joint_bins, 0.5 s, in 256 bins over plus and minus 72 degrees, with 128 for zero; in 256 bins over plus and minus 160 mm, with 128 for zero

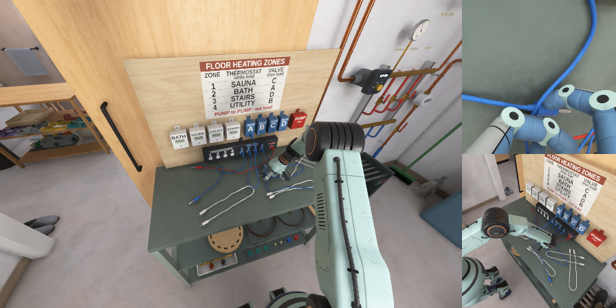R joints 27 49 81 38 53 -121, 545 -168 1, 16 41 -90, 34 83 44, 21, tips 0 28 99, 13 4 134, -13 5 134. Torso joints 277. Base. Camera 53 186 685, 72 -21 -66, -28 -96 0

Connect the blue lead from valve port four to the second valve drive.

131 120 143 140 112 141 11 128 128 128 128 128 128 128 128 128 128 128 128 128
